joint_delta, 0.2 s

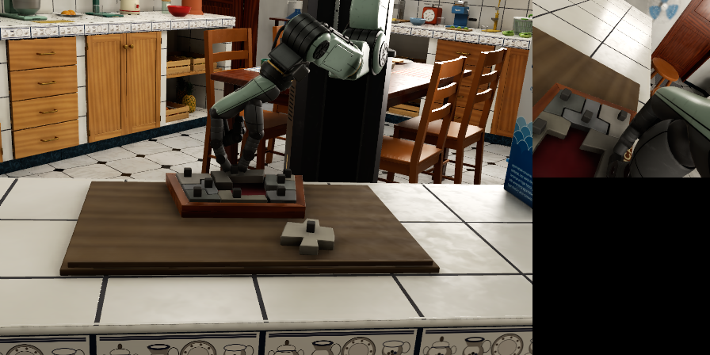R joints 37 2 103 -29 -84 63, 409 -360 976, 10 1 -99, -20 -98 -3, 1, tips 19 42 148, 21 71 150, 8 54 76, -14 52 67. Torso joints 843. Base. Camera 1538 -542 1325, -93 20 -31, 19 98 6

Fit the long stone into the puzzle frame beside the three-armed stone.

R502497496500507502499t501508498i501493498m500499500r500500500 B500500500
